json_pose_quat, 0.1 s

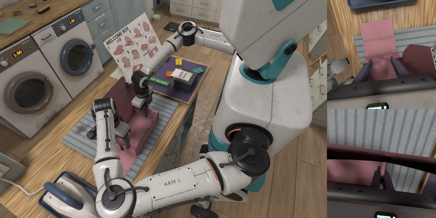R 483 -18 17, 2 0 -100, -6 -100 0, 9. L 490 207 82, 1 0 -100, 100 -7 1, 68. Base. Camera 159 460 791, 25 -56 -79, -92 -38 -2
{"right": {"position": [0.483, -0.018, 0.017], "rotation": [0.000, 0.999, -0.031, 0.009], "gripper": 0.009}, "left": {"position": [0.490, 0.207, 0.082], "rotation": [0.004, 0.732, 0.682, 0.004], "gripper": 0.068}, "base": [0.000, 0.000, 0.000]}

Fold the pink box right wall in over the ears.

{"right": {"position": [0.482, -0.019, 0.005], "rotation": [0.000, 0.999, -0.033, 0.000], "gripper": 0.004}, "left": {"position": [0.491, 0.208, 0.082], "rotation": [-0.001, 0.755, 0.656, 0.000]}}
